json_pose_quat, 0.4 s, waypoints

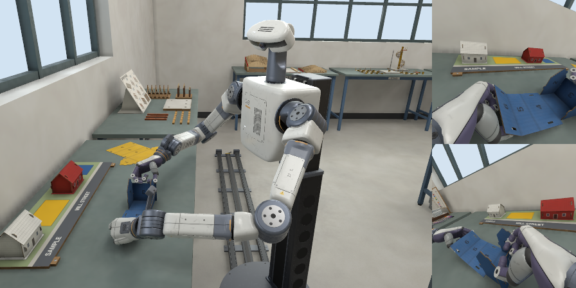R 525 -106 75, 23 76 -60, 97 -19 13, 7, tips 19 31 102, 18 61 108, 6 43 74, -10 40 66, -21 39 60. L 616 80 21, -25 -67 -70, -93 37 -3, 13, tips 17 -27 106, 17 -67 108, 6 -43 74, -10 -40 66, -21 -39 60. Base. Camera 721 1020 673, -37 -86 -36, -92 39 2
{"right": {"position": [0.525, -0.106, 0.075], "rotation": [0.235, -0.671, -0.593, -0.379], "gripper": 0.007, "thumb": [0.019, 0.031, 0.102], "index": [0.018, 0.061, 0.108], "middle": [0.006, 0.043, 0.074], "ring": [-0.010, 0.040, 0.066], "little": [-0.021, 0.039, 0.060]}, "left": {"position": [0.616, 0.080, 0.021], "rotation": [0.314, 0.513, -0.766, 0.227], "gripper": 0.013, "thumb": [0.017, -0.027, 0.106], "index": [0.017, -0.067, 0.108], "middle": [0.006, -0.043, 0.074], "ring": [-0.010, -0.040, 0.066], "little": [-0.021, -0.039, 0.060]}, "base": [0.000, 0.000, 0.000]}

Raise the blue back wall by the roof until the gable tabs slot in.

{"right": {"position": [0.525, -0.106, 0.063], "rotation": [0.233, -0.673, -0.594, -0.375], "gripper": 0.013, "thumb": [0.009, 0.024, 0.105], "index": [0.018, 0.060, 0.108], "middle": [0.006, 0.044, 0.075], "ring": [-0.010, 0.040, 0.067], "little": [-0.020, 0.039, 0.059]}, "left": {"position": [0.593, 0.023, 0.039], "rotation": [0.325, 0.511, -0.762, 0.231], "gripper": 0.019, "thumb": [0.017, -0.023, 0.106], "index": [0.017, -0.071, 0.108], "ring": [-0.011, -0.040, 0.066], "little": [-0.022, -0.039, 0.059]}, "base": [0.000, -0.001, 0.000]}
